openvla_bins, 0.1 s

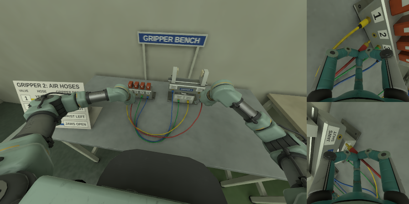R 309 -10 658, 9 15 98, -13 98 -14, 2, tips 0 -8 130, 9 2 135, -9 2 135. L -151 -11 766, 9 15 98, 13 -98 14, 2, tips 0 9 130, 9 -2 134, -9 -1 134. Base. Camera 612, 0 -69 -73

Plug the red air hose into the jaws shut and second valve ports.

128 128 128 128 128 128 0 128 127 129 129 129 130 126 129 130 128 128 129 128 128 128 0 128 128 128 128 128 128 128 128 128 128 128 128
